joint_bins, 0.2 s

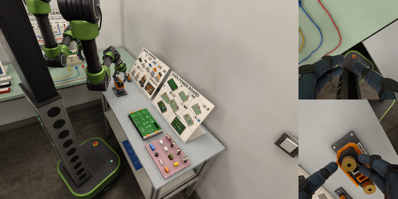R joints -42 2 96 -38 -97 -94, 417 2 134, -2 3 -100, -66 75 4, 35, tips 0 -27 146, 12 25 147, -12 25 147. L joints 45 -9 117 43 -111 94, 345 387 192, 0 0 -100, 55 -83 0, 16, tips 0 17 146, 12 -16 147, -12 -16 147. Torso joints 828. Base. Camera -244 -851 847, 59 49 -64, 68 -73 7

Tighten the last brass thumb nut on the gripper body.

125 133 124 129 126 129 72 128 128 128 128 128 128 128 128 128 128 128 128 128 128 128 31 128 128 128 128 128 128 128 128 128 128 128 128 128
